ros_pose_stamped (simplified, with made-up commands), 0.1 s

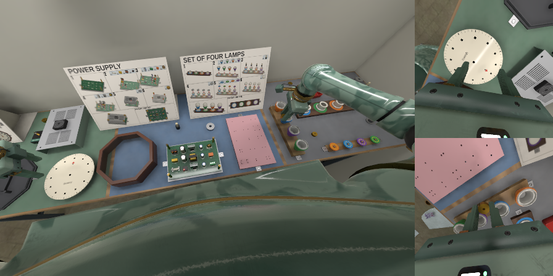R 399 -438 110, 0 1 -100, 94 -34 0, 24. L 371 590 112, 0 0 -100, 93 37 0, 66. Base. Camera 101 -14 629, 44 -9 -89, -21 -98 0
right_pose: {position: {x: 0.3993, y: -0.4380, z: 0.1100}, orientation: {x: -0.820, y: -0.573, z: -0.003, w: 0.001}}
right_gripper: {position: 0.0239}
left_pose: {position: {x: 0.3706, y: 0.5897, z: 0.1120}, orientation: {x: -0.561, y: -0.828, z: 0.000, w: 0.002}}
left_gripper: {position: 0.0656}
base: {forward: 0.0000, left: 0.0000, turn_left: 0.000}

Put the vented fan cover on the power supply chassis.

right_pose: {position: {x: 0.3995, y: -0.4372, z: 0.1102}, orientation: {x: -0.820, y: -0.573, z: -0.002, w: 0.000}}
right_gripper: {position: 0.0131}
left_pose: {position: {x: 0.3708, y: 0.5903, z: 0.1115}, orientation: {x: -0.561, y: -0.828, z: 0.000, w: 0.002}}
base: {forward: 0.0014, left: 0.0485, turn_left: -0.082}
